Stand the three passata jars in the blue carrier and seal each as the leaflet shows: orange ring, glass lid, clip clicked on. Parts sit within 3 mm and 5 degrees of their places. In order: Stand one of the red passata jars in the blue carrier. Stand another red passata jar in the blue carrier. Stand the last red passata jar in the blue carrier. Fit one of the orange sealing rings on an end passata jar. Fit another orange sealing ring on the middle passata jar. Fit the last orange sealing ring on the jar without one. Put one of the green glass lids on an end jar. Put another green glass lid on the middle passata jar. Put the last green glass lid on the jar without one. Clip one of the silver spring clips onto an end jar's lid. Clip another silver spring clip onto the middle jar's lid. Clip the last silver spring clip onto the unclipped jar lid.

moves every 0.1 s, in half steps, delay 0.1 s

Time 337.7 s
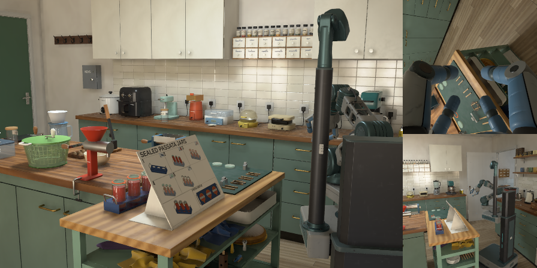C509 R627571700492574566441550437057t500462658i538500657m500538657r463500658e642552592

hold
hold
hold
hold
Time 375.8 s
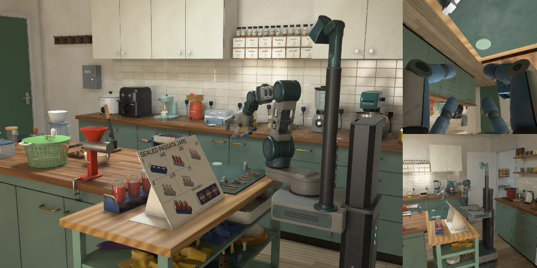C509 R545585802468576557411456509066t500458657i543500658m500543658r457500658e590524697

R471502522468502487500
R460524534462504486500
R452550541462506486500
R446578542468506489500
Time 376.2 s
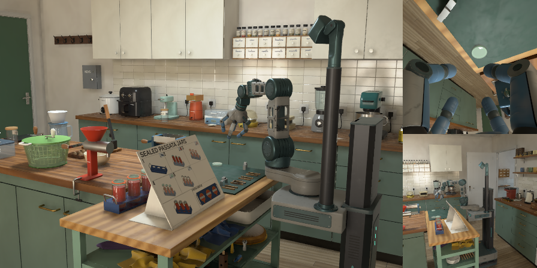C509 R540587806476588542408466518066t500458657i543500658m500543658r457500658e584522713

R446598542475506491500
R451602539476506487500
R453594537473506484500
R460578532471504482500
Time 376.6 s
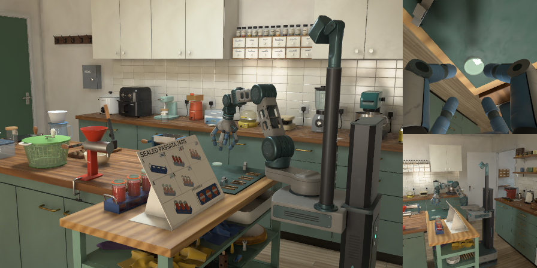C509 R528609815488598518406483530066t500458657i543500658m500543658r457500658e571530737

R470562526475504482500
R478542518482502488500
R485526511489502494500
R492512507
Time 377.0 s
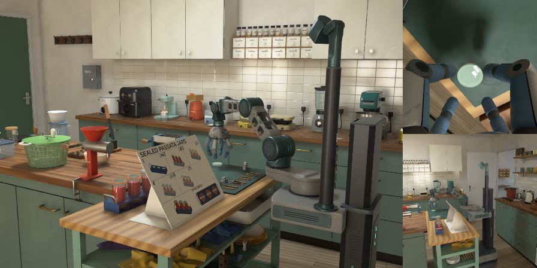C509 R522621819500600501406499534066t500458657i543500658m500543658r457500658e560547756

R497504503500500500500
hold
R500500500
R500502500
R500510500
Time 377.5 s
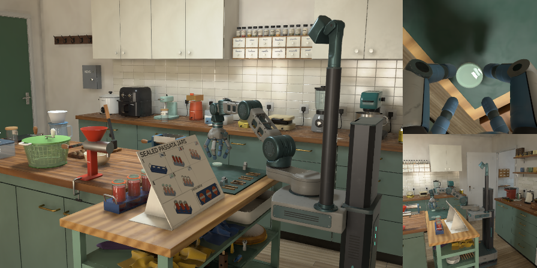C509 R522622820500600500406500534066t500458657i543500658m500543658r457500658e558551758

R502522500
R502536500
R502542500
R500536500
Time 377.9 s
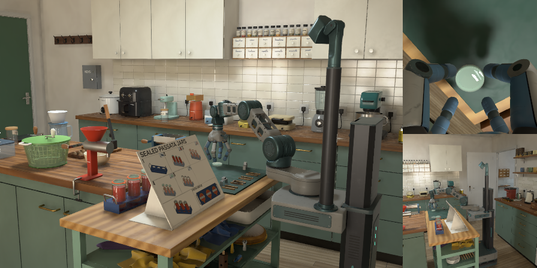C509 R522626820500600500406500534066t500458657i543500658m500543658r457500658e558551758

R500524500
hold
hold
R500502500
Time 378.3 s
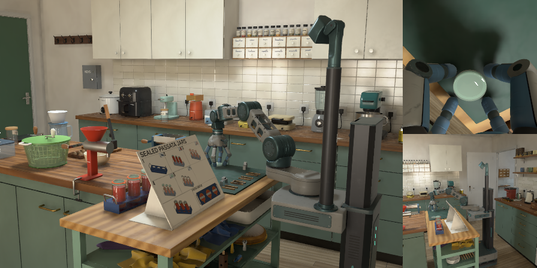C509 R522632820500600500406500534066t500458657i543500657m500543658r458500658e558552759

Rt500504500i495500500m500494500r506500500
hold
Rt500504500
Rt500504500i495500500m500494500r506500500
Rt500504500i495500500m500494500r506500500
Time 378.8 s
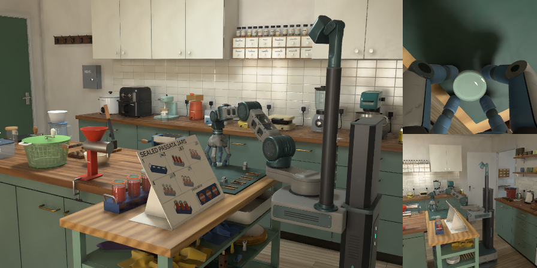C509 R522632820500600500406500534057t500462657i539500657m500538658r462500658e558552759

Rt500504500i495500500m500494500r506500500
Rt500499500i499500500m500499499r501500499
Rt500502499i495500498m500494498r506500498
Rt500505498i492500497m500490496r510500496
Rm500491497
Rr509500497
hold
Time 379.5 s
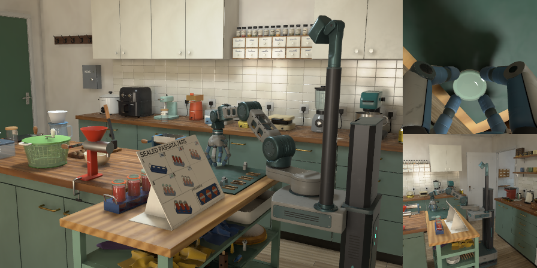C509 R522632820500600500406500534051t500464657i535500657m500534657r465500657e558552759

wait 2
R500484500
R502466500
R505454503508500502500
R513450505518502504500
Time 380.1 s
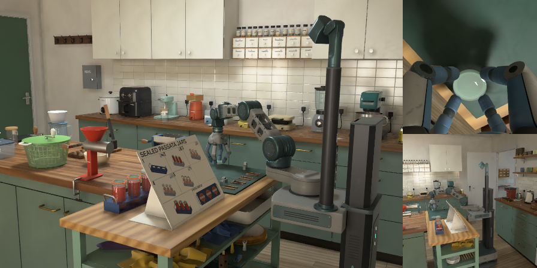C509 R522628820500600501406499534051t500464657i535500657m500534657r465500657e558551759

R521440507529506506500
R532430511539508508500
R538422512545508510500
R542418513547510512500
